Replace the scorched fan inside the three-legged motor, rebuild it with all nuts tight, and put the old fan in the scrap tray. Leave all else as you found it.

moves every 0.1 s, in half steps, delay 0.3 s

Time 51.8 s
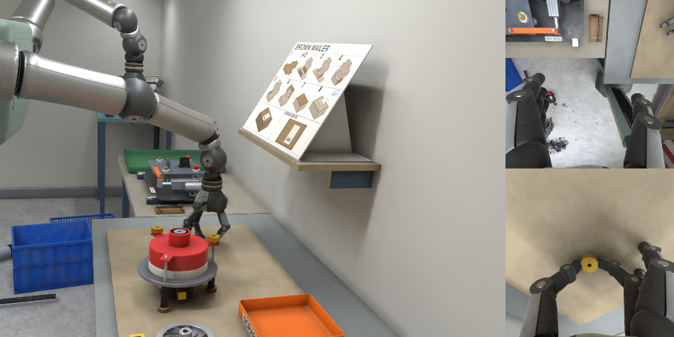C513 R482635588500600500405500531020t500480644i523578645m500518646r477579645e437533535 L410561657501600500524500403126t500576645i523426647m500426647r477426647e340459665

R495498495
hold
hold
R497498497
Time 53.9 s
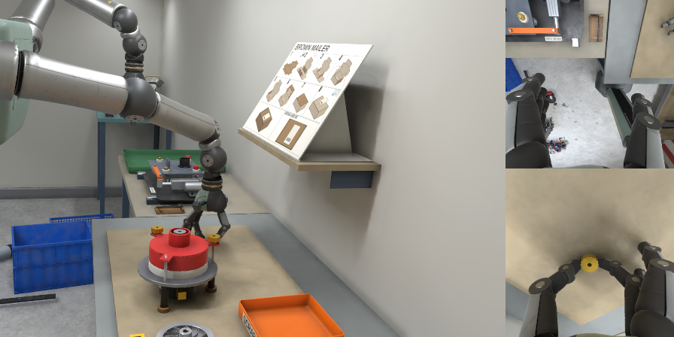C513 R481634587500600500405500532024t500478645i523578645m500520646r477579645e438532533 L410561657501600500524500403126t500576645i523426647m500426647r477426647e340459665

R502442440502562501500i500516490r500512493e550462418
R505446422502584501500i500514490r500511492e546454409
R506450412500596500500r500508494e537450413
R506454412500600500500i500506495e525450418
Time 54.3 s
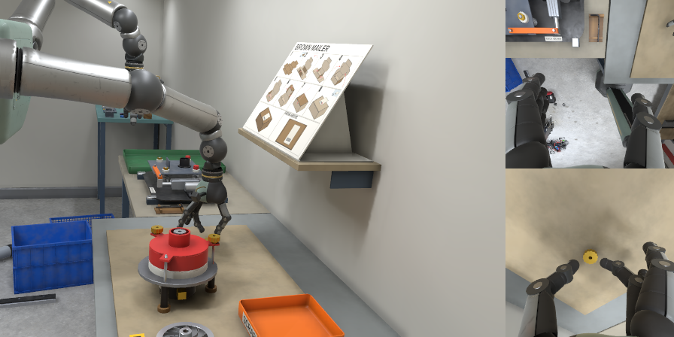C513 R482624583500600500412500547034t500473645i523589639m500525646r477589640e447524521 L410561657501600500524500403126t500576645i523426647m500426647r477426647e340459665

R506456412502602501500i500504497r500505496e520456414
R506458412501602502500r500504496e515462415
R506460412501602502500r500504496e508466421
R506464412500600500500e502466428
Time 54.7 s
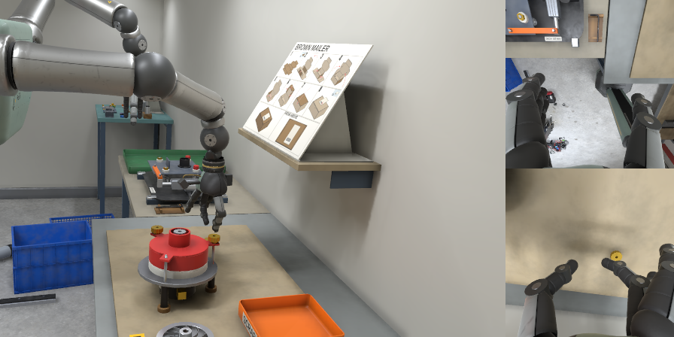C513 R484614565501600500464500593036t500472645i523601631m500526646r477598634e453513500 L410561657501600500524500403126t500576645i523426647m500426647r477426647e340459665

R506466410500600500500r500502498e498476425
R508464413502602501500e494470432
R506466412501602502500e491478429
R505468414499600502500r500505495e487476434
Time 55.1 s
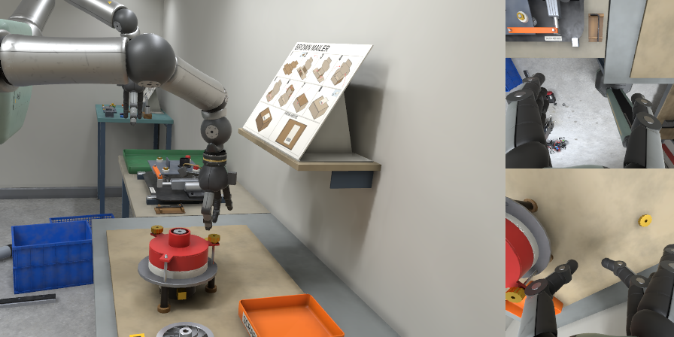C513 R486605544501600500547499589036t500472645i523603629m500526646r477598633e454506481 L410561657501600500524500403126t500576645i523426647m500426647r477426647e340459665

R505474416500596500500r500506495e486480440
R506480425500586500500
R505488439500570500500r500504496
R501502459500546500500r500502498
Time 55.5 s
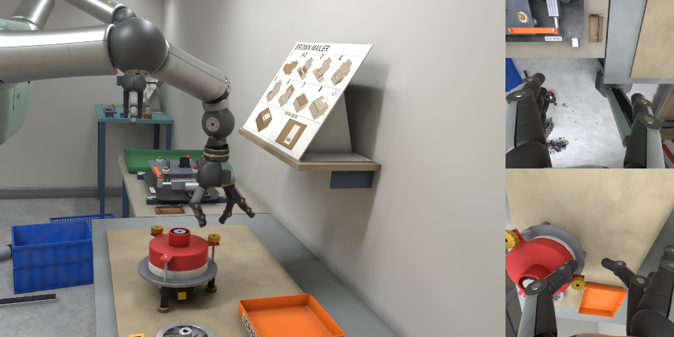C513 R487599527500600500591500541036t500472645i523603629m500526646r477597634e451500466 L410561657501600500524500403126t500576645i523426647m500426647r477426647e340459665

R500512477500526500500
R498510491
hold
R498500499
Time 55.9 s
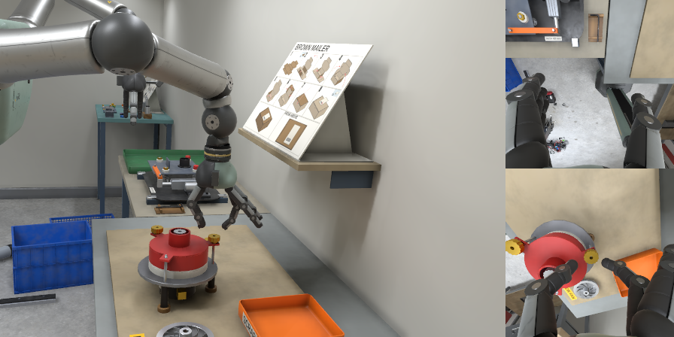C513 R489598516500600500600500495036t500472645i523603629m500526646r477602630e449502458 L410561656501600500524500403126t500576645i523426647m500426647r477426647e340459665

R498500499500500500500
hold
hold
hold
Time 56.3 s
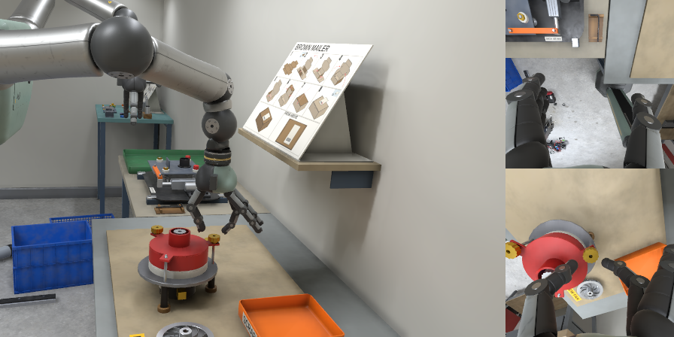C513 R489599516500600500600500494036t500472645i523603629m500526646r477602630e449503458 L410561657501600500524500403126t500576645i523426647m500426647r477426647e340459665

hold
R498498499
R499498502
hold
R498500499
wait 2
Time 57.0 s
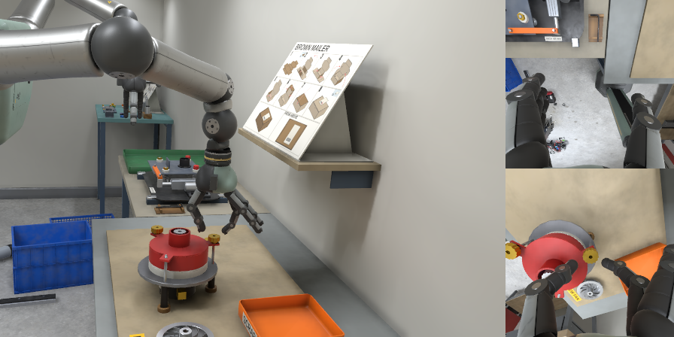C513 R489599516500600500600500494036t500472645i523603629m500526646r477602630e450503458 L410561657501600500524500403126t500576645i523426647m500426647r477426647e340459665

R500508500500508500500t500503500m500498500
R502518501500516500500t500504499i500499501m500495499
R502520501500512500500t500501500i500500499m500500501
R500514500t500502500i500499500m500498500
R498510499501502498500t500508498i500497503m500489497r500497503
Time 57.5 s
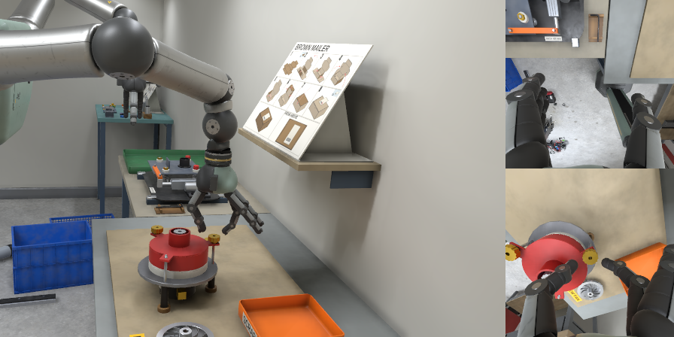C513 R489600516500600500599500490034t500473645i523603629m500525646r477602630e450504459 L410561657501600500524500403126t500576645i523426647m500426647r477426647e340459665

R499506498t500502500i500501500m500496499r500501500
Rt500499501i500501499m500502501
Rt500497501m500505502
Ri500501499m500504501
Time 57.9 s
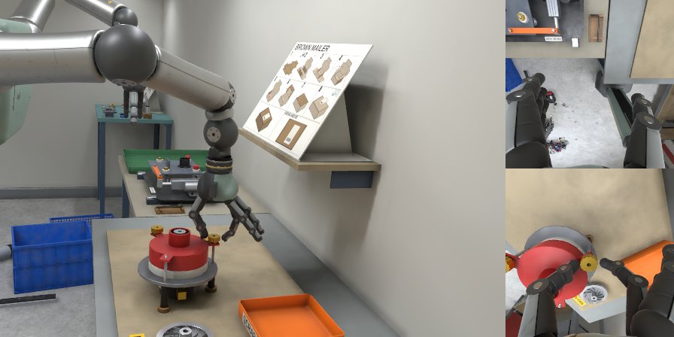C513 R490604517500600500599500486024t500477644i523601630m500519645r477601630e450506459 L410561657501600500524500403126t500576645i523426647m500426647r477426647e340459665

Ri500502498
Rt500502500i500503497m500498500
R496498499500498500500t500505500m500495500
R496498499500496500500t500505500
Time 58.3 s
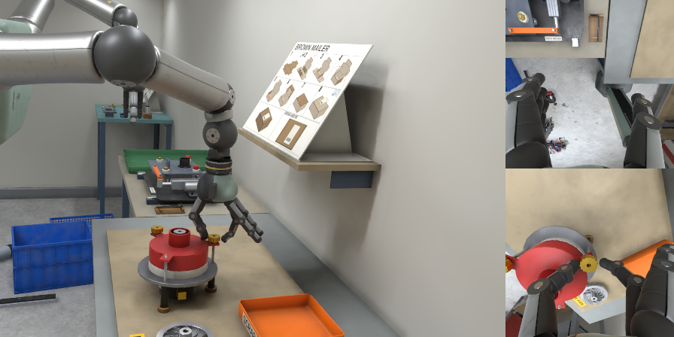C513 R490604517500600500599500486030t500475645i523600632m500523647r477602630e450506459 L410561657501600500524500403126t500576645i523426647m500426647r477426647e340459665

R499498498500494500500t500501500m500495500
R499498498500494500500t500499500m500495500
R499498498500492500500t500505498m500494498
R498500499500486500500t500513496i500501499m500485494r500498502e502492509
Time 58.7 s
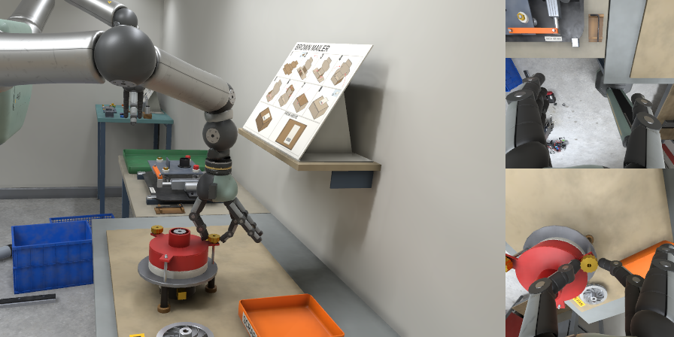C513 R489604517500600500599500488024t500478645i523599633m500520647r477602630e450506459 L410561657501600500524500403126t500576645i523426647m500426647r477426647e340459665

R498500499500468500500t500519493i500498502m500476489r500495504
R498498499500450500500t500519492i500495504m500475488r500492506
R498498499500424500500t500520492i500494504r500493505
R498498499500400500500i500494504m500475488r500493505e501482513
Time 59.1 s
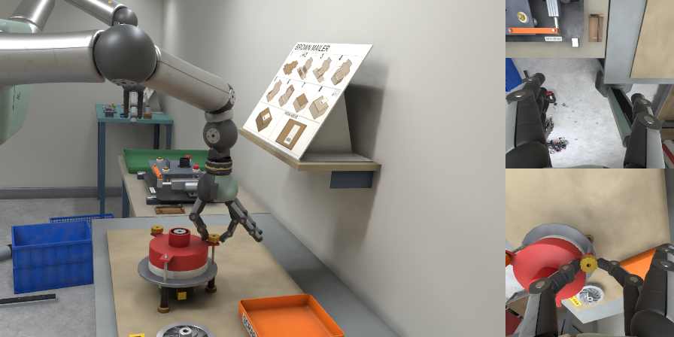C513 R490604517500600500600500498021t500479645i523598633m500517646r477601631e450504460 L410561657501600500524500403126t500576645i523426647m500426647r477426647e340459665

R498496499500390500500t500519493i500495503r500493504
R498496499500388500500i500493504r500493504e500474516
R498498499500388500500i500493504r500493504
R498496499498388499500t500518493i500493504r500493504e501492511
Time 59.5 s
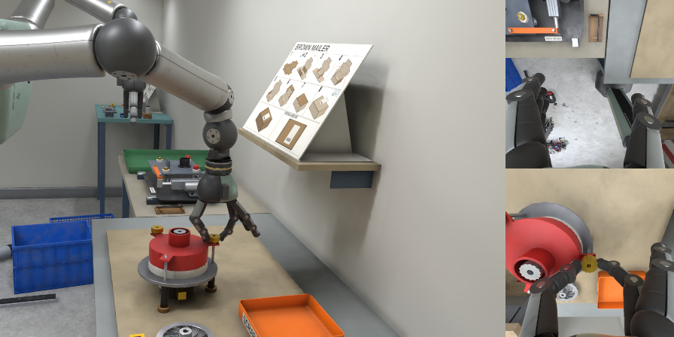C513 R489604517500600500576500564020t500480644i523590639m500517646r477590639e450501461 L410561657501600500524500403126t500576645i523426647m500426647r477426647e340459665

R498498499498388499500i500494503r500493504
R498498499500388500500e501502502
R496496499500390500500i500497501r500496502
R497498497498390499500i500497501e501498504
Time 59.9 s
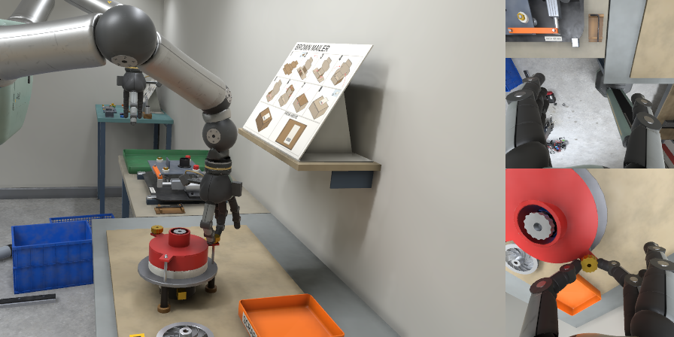C513 R489604517500600500513500599020t500480645i523583643m500517646r477583643e450498462 L410561657501600500524500403126t500576645i523426647m500426647r477426647e340459665

R498498499498390499500e502502507
R498498499500396500500
R499496498500436500500e502502507
R499498498500476500500
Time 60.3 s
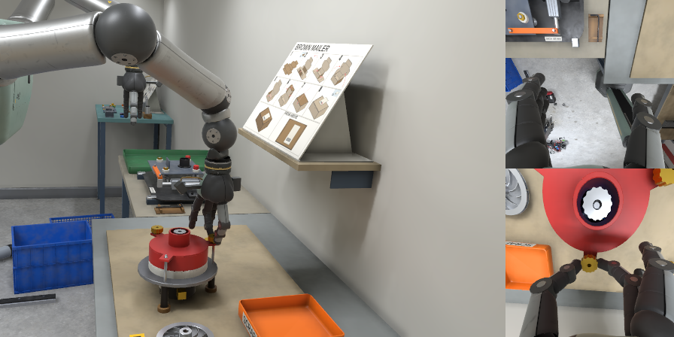C513 R489604517500600500435500576020t500480645i523578645m500517646r477578645e450497462 L410561657501600500524500403126t500576645i523426647m500426647r477426647e340459665

R498498499
hold
hold
hold
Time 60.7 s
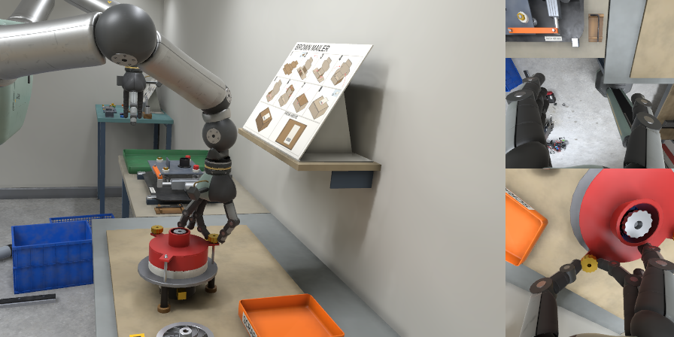C513 R489604517500600501411499545020t500480645i523578645m500517646r477578645e450497462 L410561657501600500524500403126t500576645i523426647m500426647r477426647e340459665

R498498499500504500500t500510497m500487495
R498498499500510500500t500501500m500499500
R498498499500520500500t500499500m500501500
R498498499500536500500
R499498498500570500500t500500499
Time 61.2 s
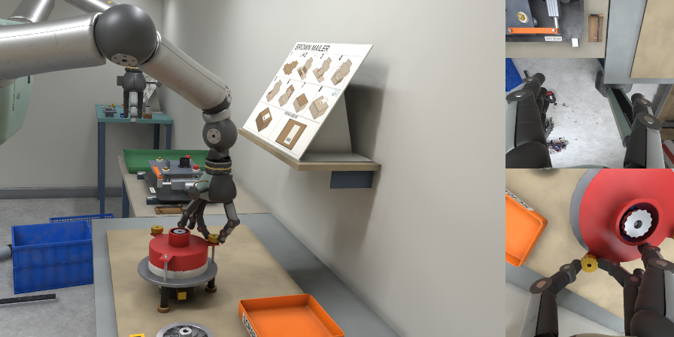C513 R489604517500600501413499550022t500479645i523578645m500519647r477578645e450498462 L410561657501600500524500403126t500576645i523426647m500426647r477426647e340459665

R497500497500600500500t500499499m500500499
R497500497500614500500t500498500m500502500e503522497
R499498498500616500500t500498500
R499498498500616500500t500498500m500502500
